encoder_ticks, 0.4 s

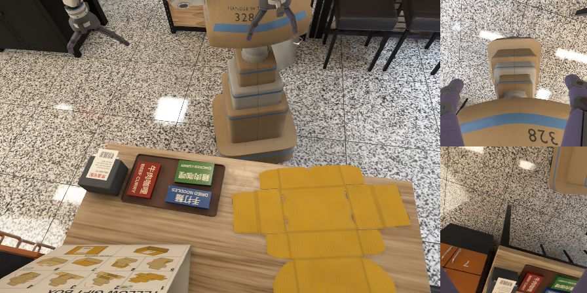R joints 147 14 81 101 68 48 50, 178 -604 243, 0 0 -100, 0 100 0, 126, tips 0 -101 127, 0 102 129. L joints 153 -10 -100 84 -73 60 -82, 284 -4 296, 0 0 -100, 0 -100 0, 126, tips 0 75 146, 0 -74 147. Torso joints 381. Base. Camera 1025 -208 882, -51 -1 -86, 11 99 -8
3719,2211,2972,3199,2820,2593,2621,126,0,-101,127,0,102,129,3786,1936,905,3005,1221,2730,1115,126,0,75,146,0,-74,147,381,0,0,2048

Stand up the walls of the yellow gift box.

3718,2206,2973,3202,2820,2593,2623,126,0,-101,126,0,102,129,3784,1940,903,3007,1221,2728,1113,126,0,75,146,0,-74,147,381,8,10,2040
